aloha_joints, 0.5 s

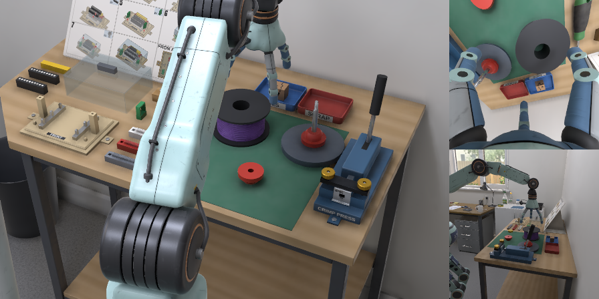R joints 12 47 56 1 69 -31, 628 -137 158, 1 0 -100, 95 32 0, 142, tips 0 -82 146, 71 41 146, -71 41 146. Torso joints 283. Base. Camera -693 -142 1024, 78 5 -63, 6 -100 0
[0.213, 0.824, 0.973, 0.026, 1.212, -0.544, 1.00, 0.000, -0.082, 0.146, 0.071, 0.041, 0.146, -0.071, 0.041, 0.146, 0.283, 0.000, 0.000, 0.000]

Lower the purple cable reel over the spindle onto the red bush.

[0.140, 0.886, 0.945, 0.026, 1.176, -0.487, 1.00, 0.000, -0.082, 0.146, 0.071, 0.041, 0.147, -0.071, 0.041, 0.146, 0.283, 0.000, 0.000, 0.000]
